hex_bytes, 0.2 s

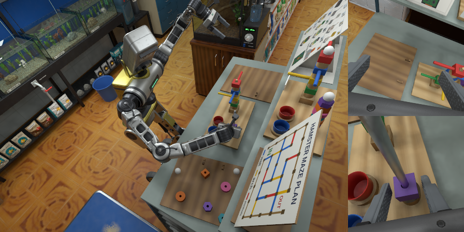R 176 938 690, 36 65 67, 88 0 -47, 48. L 185 602 1093, 72 64 -27, -35 0 -94, 110. Base. Camera 1010, -12 75 65, 99 16 0

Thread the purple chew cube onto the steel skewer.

7FE7FF7EB80080080090F800800800800800800001800800800
